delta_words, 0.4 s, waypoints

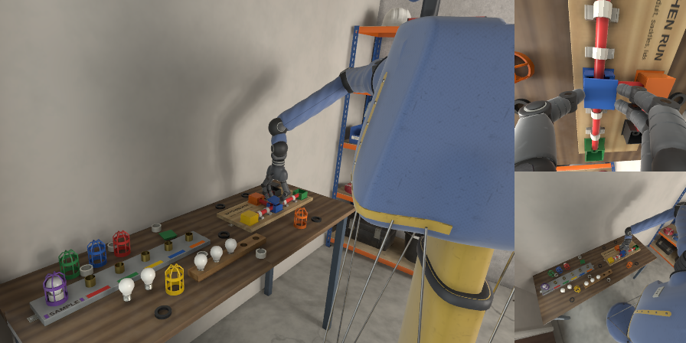R 124 661 1570, 0 99 13, -76 -8 64, 53, tips 0 -38 177, 15 37 178, -15 37 178. Base. Camera 744, 2 32 95, 100 -5 0

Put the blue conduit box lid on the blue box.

R left 2 down 6 near 3 tipnear 1 close 14t500508499i500494499m500493499 B500500500
